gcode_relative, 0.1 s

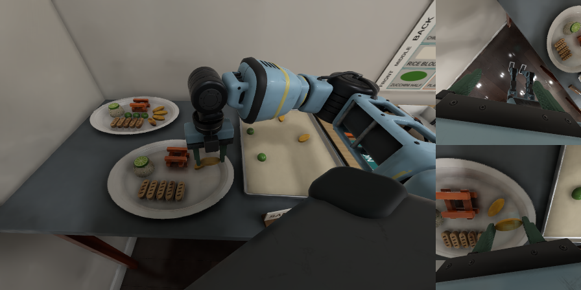R 454 -183 62, 1 0 -100, -36 -93 0, 58. L 374 256 310, -1 0 -100, 0 -100 0, 110. Base. Head -32 45. Camera 186 -42 424, 60 -37 -71, -53 -85 0

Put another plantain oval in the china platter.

T1 G91 G1 X-0.2 Y1.9 Z-1.9 A-0.3 B0.1 C0.3 S56.5
